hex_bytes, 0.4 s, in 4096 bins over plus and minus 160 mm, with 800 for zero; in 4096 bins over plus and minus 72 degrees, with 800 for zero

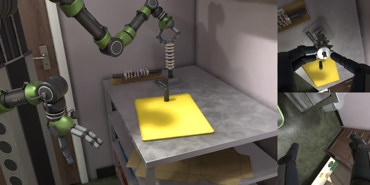R -226 531 772, 54 82 -18, 78 -57 -26, 126, tips 0 -75 146, 12 74 147, -12 74 147. L 152 379 1597, 13 99 -2, 95 -13 -28, 30, tips 0 24 129, 12 -24 130, -12 -24 131. Base. Camera 1435, -3 39 92, 100 7 0

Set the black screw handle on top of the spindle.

80080080080080080000080080080080080080080080080081880B796800800800B6E80080C801800800800800800800800800800
